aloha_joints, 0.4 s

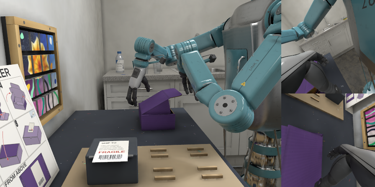R joints 73 26 -68 98 55 -99 10, 488 -142 118, -17 -52 -83, 62 60 -50, 84, tips 15 -3 125, 21 96 126, 4 96 125. L joints 41 13 -52 124 62 -87 1, 276 -62 140, -25 -12 -96, -11 99 -10, 83, tips 15 2 125, 21 -96 125, 4 -96 125. Torso joints 300. Base. Camera 468 878 322, 2 -98 -18, -100 -2 -2
[0.717, 0.220, -0.904, 2.158, 1.086, -1.510, 0.015, 0.87, 0.015, 0.002, 0.125, 0.021, -0.096, 0.125, 0.004, -0.096, 0.125, 1.267, 0.455, -1.192, 1.703, 0.955, -1.730, 0.177, 0.87, 0.015, -0.003, 0.125, 0.021, 0.096, 0.126, 0.004, 0.096, 0.125, 0.300, 0.000, 0.000, 0.000]

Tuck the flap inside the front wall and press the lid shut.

[0.716, 0.222, -0.903, 2.143, 1.088, -1.502, 0.000, 0.87, 0.016, 0.002, 0.124, 0.021, -0.095, 0.125, 0.004, -0.096, 0.125, 1.237, 0.458, -1.205, 1.693, 0.927, -1.693, 0.168, 0.87, 0.015, -0.002, 0.125, 0.022, 0.095, 0.126, 0.004, 0.096, 0.126, 0.300, 0.000, 0.000, 0.000]
